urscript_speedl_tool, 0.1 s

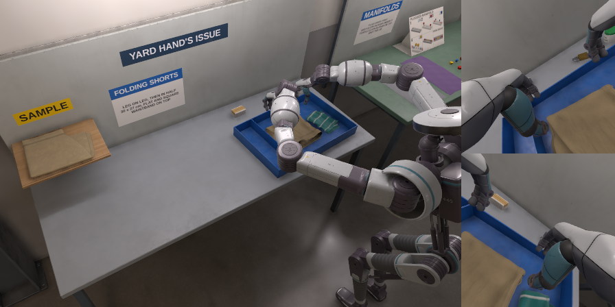R 464 1350 1729, 5 100 -6, -61 7 79, 64, tips 21 16 153, 30 100 155, 5 100 154. L 286 1342 1604, 5 100 -6, 55 -7 -83, 65, tips 21 -15 153, 30 -101 154, 5 -101 155. Base. Camera 2328, 2 73 68, 100 -2 0

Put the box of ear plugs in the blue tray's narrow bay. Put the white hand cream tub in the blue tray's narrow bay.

speedl(in_tool([-0.079, -0.008, -0.078, 0.02, -0.01, 0.02]), a=5) # right
rq_move(110) # right
set_thumb([0.000, 0.000, 0.000]) # right
set_index([0.000, 0.015, 0.000]) # right
set_middle([0.000, 0.015, 0.000]) # right
speedl(in_tool([-0.034, 0.030, -0.094, -0.07, 0.03, -0.07]), a=5) # left
rq_move(108) # left
set_thumb([0.000, 0.000, 0.000]) # left
set_index([0.000, 0.000, 0.000]) # left
set_middle([0.000, 0.000, 0.000]) # left
set_base([0.000, 0.000, 0.00])
